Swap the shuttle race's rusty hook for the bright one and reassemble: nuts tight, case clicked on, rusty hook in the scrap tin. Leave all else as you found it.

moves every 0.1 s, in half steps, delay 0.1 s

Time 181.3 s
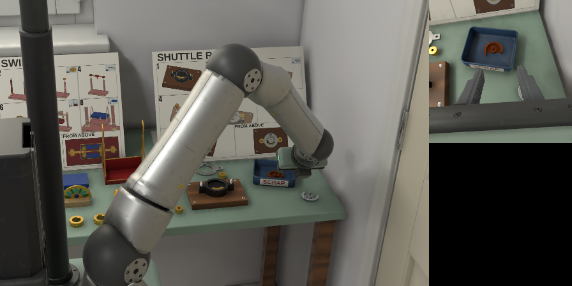C529 R559732627491570571599500512047e514628541

R513500466500506500500
R507500482500506500500
R502500491
hold
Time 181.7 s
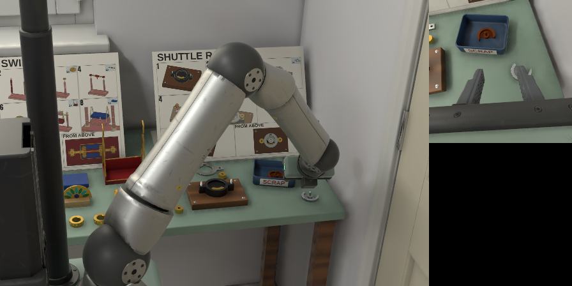C529 R561732621495570571600500507047e514626539

hold
hold
R499502504481480497500
R495502506464460493500
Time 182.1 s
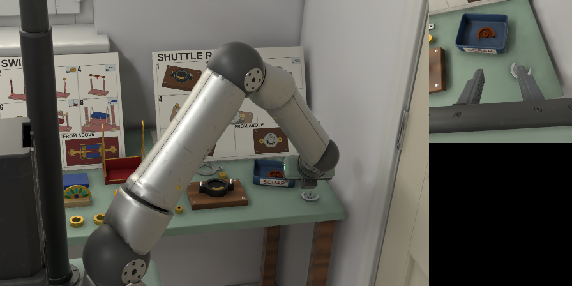C529 R561732621491574567599500513047e514627540

R495504506458448488500
R496504505459442484500e485534565
R495506506461434481500
R494506508467428477500
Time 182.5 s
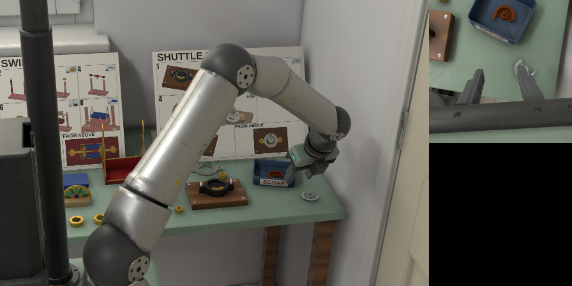C529 R560732622479590539587499549047e511632550

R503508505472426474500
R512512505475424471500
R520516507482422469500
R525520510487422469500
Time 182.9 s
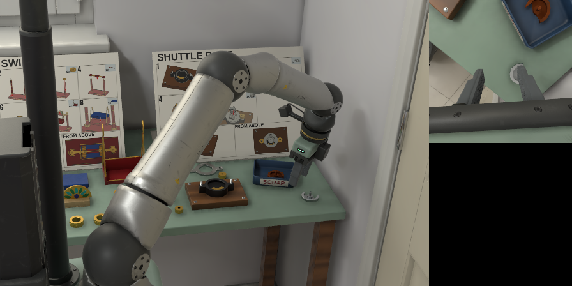C529 R562735624488599505539500592047e509641563

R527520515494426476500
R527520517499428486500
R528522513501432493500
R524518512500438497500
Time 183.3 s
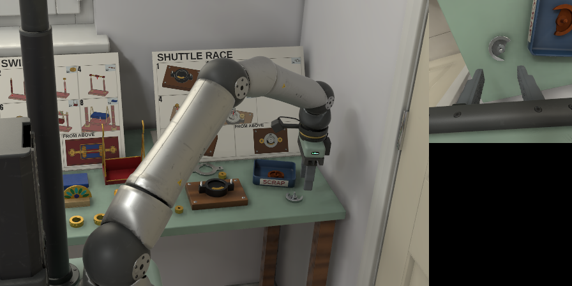C529 R568740627500600500484500599047e511646565

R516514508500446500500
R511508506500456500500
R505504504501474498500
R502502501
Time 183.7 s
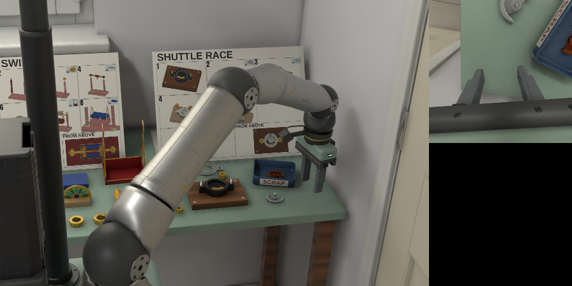C529 R571742628500600500453500588047e515650565

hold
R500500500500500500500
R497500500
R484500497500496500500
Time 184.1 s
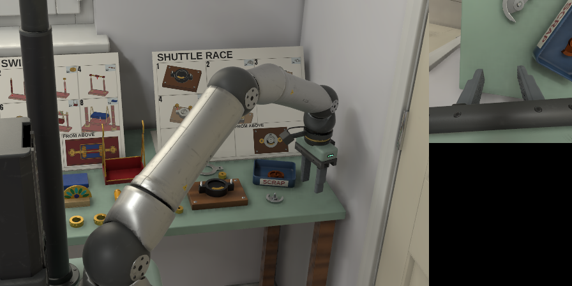C529 R571742628501600500453500588047e515649565

R467498496500492500500
R447498492500490500500
R434500492500488500500
R430500491500488500500
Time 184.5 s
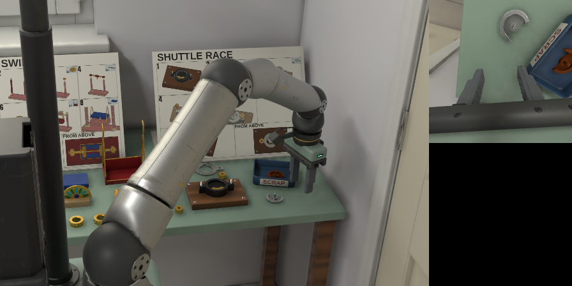C529 R560742627501600500446500584047e509642563

R438500490499488502500
R455500491499488502500
R470500496500490500500
R484500497500494500500
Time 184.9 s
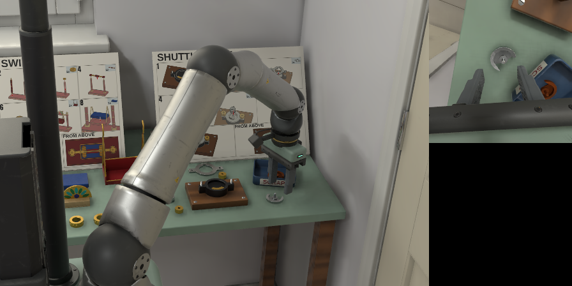C529 R549742625501600500439500579047e504637561

hold
hold
hold
R500500500500500500470
hold
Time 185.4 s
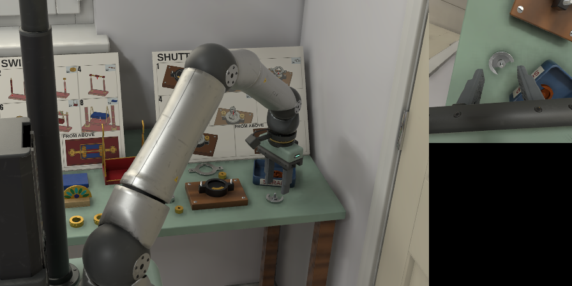C529 R549742625501600500438500579047e504636561

hold
hold
R500502500
R497514500
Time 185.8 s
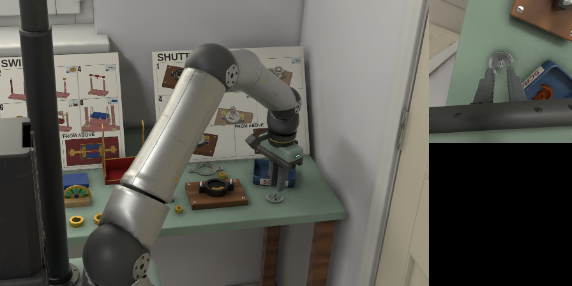C529 R549742625501600500438500579017e504636561

R496528502e497512513
R496530502
R497524500
R501512498
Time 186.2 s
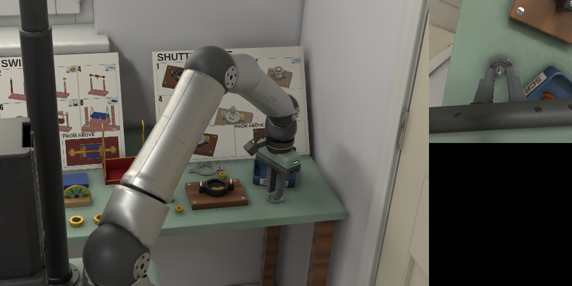C529 R548748625501600500438500579017e504639563

hold
R500500500
R500500500500500500482
hold
hold
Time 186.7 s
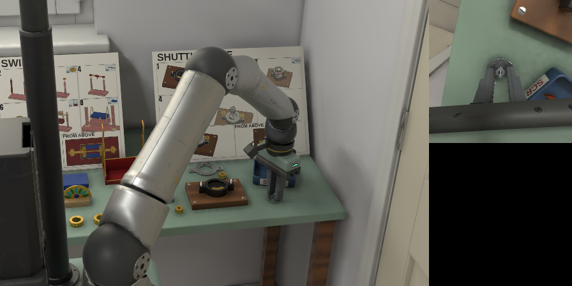C529 R548748625501600500438500579004e504639563

hold
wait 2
R500486500500506500500
R500470500500516500500
R494458501500544500500
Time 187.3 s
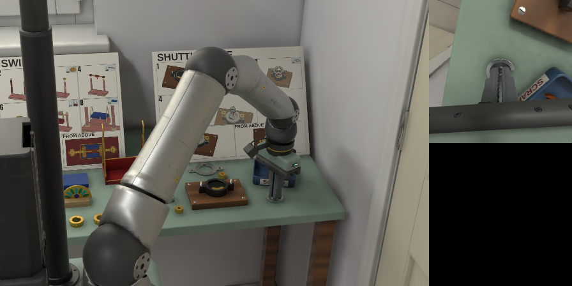C529 R548746625501600500441500581003e503638563

R486452501500572500500
R469448500500588500500
R450452500500596500500
R435464500500600500500
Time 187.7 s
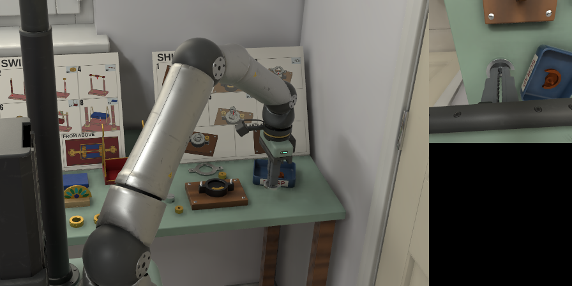C529 R543735625501600500493500600003e493632562

R423478501500604500500
R419490500499606502500
R421498502499606502500
R429502501500606500500
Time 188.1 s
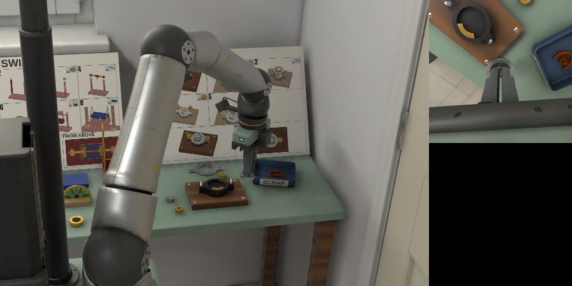C529 R529731625500600500559500581003e482628562

R436502499498604499500
R449506499500600500500e441502508
R462512502500596500500
R479514501500592500500
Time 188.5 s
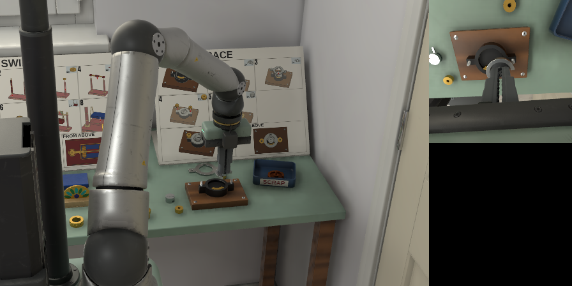C529 R513732625500600500600500506003e466628564

R492514501500580500500
R497508500500548500500
hold
R501500498500502500500
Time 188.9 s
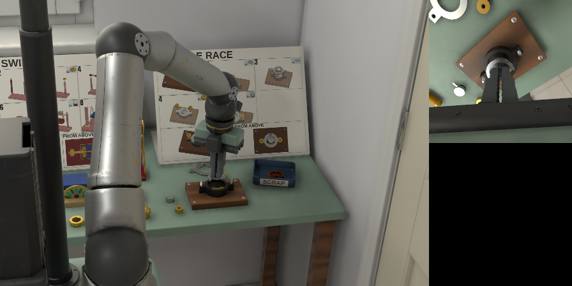C529 R511734625500600500591500459003e462629565

hold
R500502500
R499510502
R500520500
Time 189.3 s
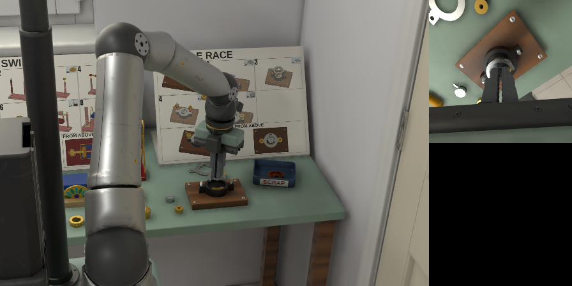C529 R511735625500600500591500459003e462630566

R500522500
R500518500
R502516501
R502512501
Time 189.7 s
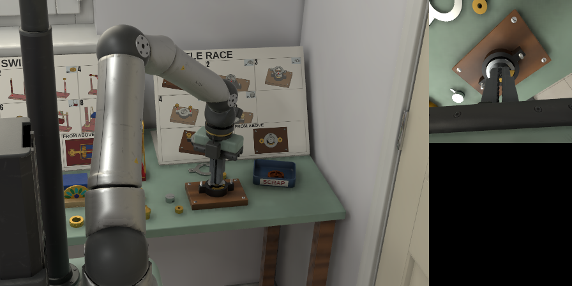C529 R512740625500600500591500459003e463632568

R500506500
hold
hold
R500500500500500500514
hold
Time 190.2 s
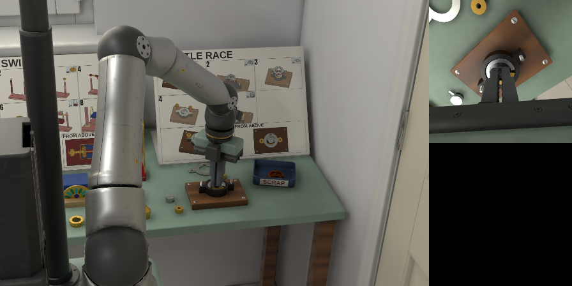C529 R512741625500600500591500459004e463632568

hold
hold
R500492500
R500476500
R497466513500480500500
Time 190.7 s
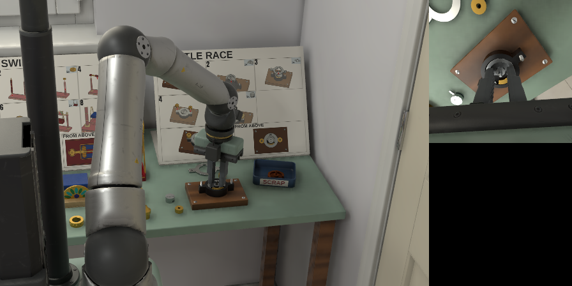C529 R512739625500600500591500459017e463631567

R493462533500448500500
R488472561508432499540
R483486590524436499540
R477502606538448501540
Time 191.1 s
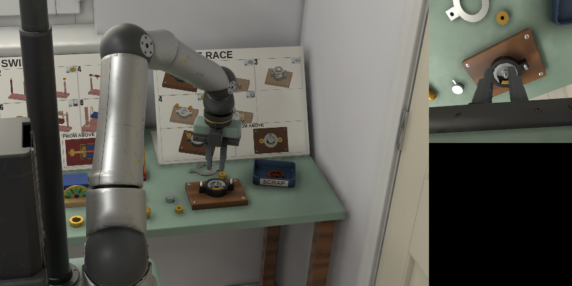C529 R510732635500600505600501496050e466631567

R476512607553464505540
R481522586558480509529
R491530552554492511500
R494534529548498511500
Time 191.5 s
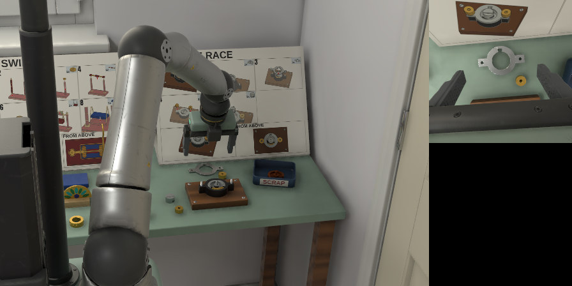C529 R505736656491591540598501521104e479631565

R498524512538502508500e591500472
R500514503529502506500e580502473
R498508499525500505500e580508473
R503510497522500505500e577514473
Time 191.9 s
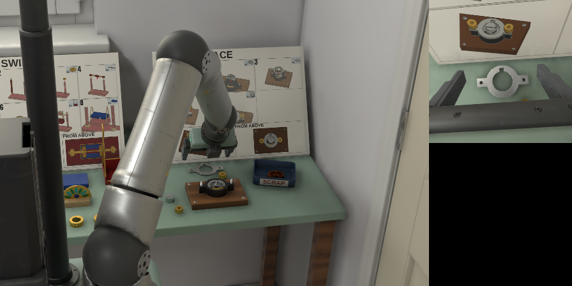C529 R504740659486577563598500521104e498631560

R503508497517500504500e555514481
Re525508492
hold
R499498502500500500500
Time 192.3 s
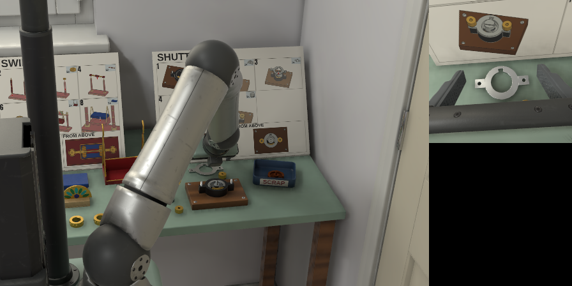C529 R505742658485570570598500521104e505633557

R500500500
R498508499
R500524500
R499530502
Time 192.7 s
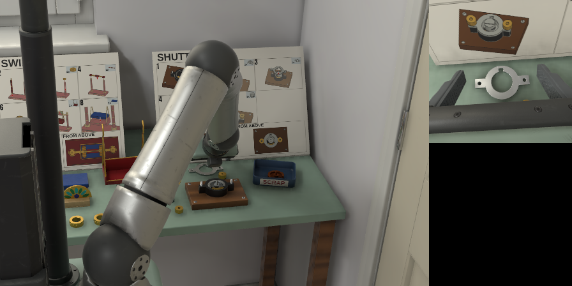C529 R505744658485570570598500521104e505634558

R500528500
R500518500
hold
hold
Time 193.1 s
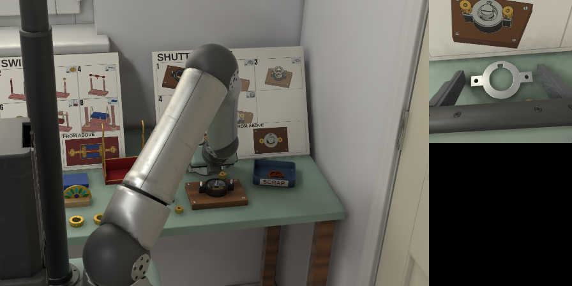C529 R504748658485570570598500521104e504637561

R501500498
R501502498500500500460
R500500500500500500460
R500500500500500500460
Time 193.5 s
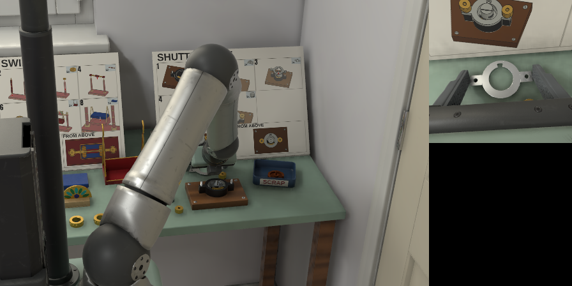C529 R505748658485570570598500521091e504636561

R500500500500500500490
R500500500500500500490
R500500500500500500490
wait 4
R500484500
R500466497
R502448488
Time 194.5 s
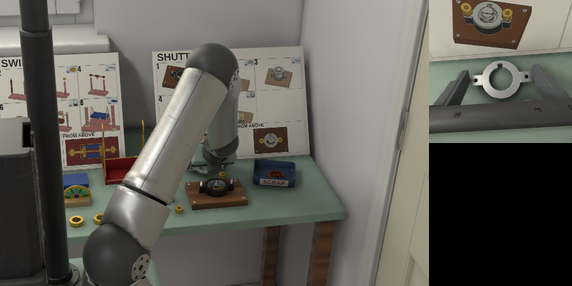C529 R505745658485570570598500521091e505635559

R504438477
R511442449
R517456423
R519474409
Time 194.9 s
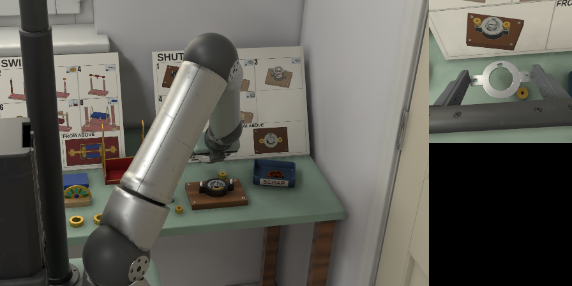C529 R507733647485570570598500520091e503624547

R517492408
R517500420
R514504436
R508512460
